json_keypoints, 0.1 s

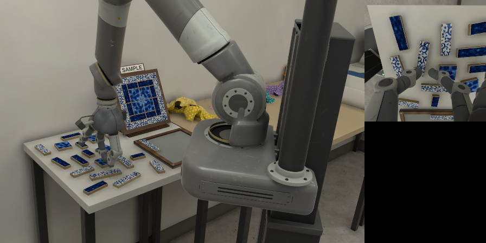R 450 -191 857, -1 -1 -100, 74 -67 0, 13, tips 0 -19 176, 30 125 157, 0 17 178, -30 125 157. Base. Camera 53 917 1482, 14 -91 -39, -98 -17 6
{"arm": {"points": [450.2, -190.6, 976.9, 437.5, -180.5, 856.9, 461.6, -202.4, 857.0], "thumb": [0.0, -19.2, 175.8], "index": [30.3, 124.6, 156.9], "middle": [0.0, 16.6, 178.0], "ring": [-30.3, 124.6, 156.9]}, "base": [0.0, 0.0, 0.000]}

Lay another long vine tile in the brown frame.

{"arm": {"points": [455.4, -177.6, 961.3, 444.0, -165.5, 841.3, 466.0, -190.1, 841.3], "thumb": [0.0, -19.4, 175.7], "index": [30.3, 125.2, 156.6], "middle": [0.0, 17.0, 178.2], "ring": [-30.3, 125.2, 156.6]}}
